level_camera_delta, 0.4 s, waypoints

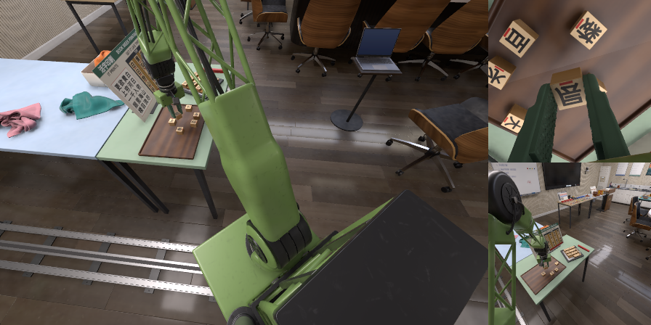R -309 598 682, 0 100 -1, -67 -1 -74, 27. Base. Camera 669, 0 82 57, 100 0 0

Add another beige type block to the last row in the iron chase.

R543500615501556499494 B500500500
